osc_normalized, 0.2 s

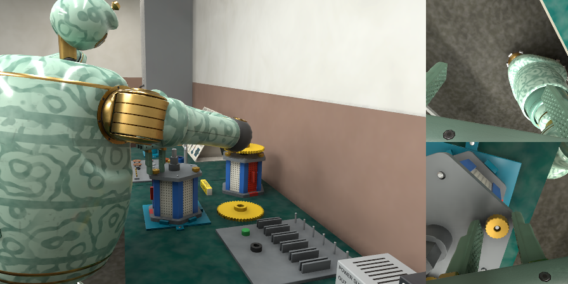R 375 -7 180, -1 1 -100, -97 26 1, 34. L 382 399 323, 0 1 -100, 0 -100 -1, 110. Base. Camera -399 -734 487, 82 54 -20, 55 -83 1

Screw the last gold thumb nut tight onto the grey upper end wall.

[0.002, 0.002, -0.001, 0.000, 0.003, 0.623, 0.37, 0.000, 0.000, 0.000, 0.000, 0.000, 0.000, -1.00, 0.000, 0.000, 0.000]
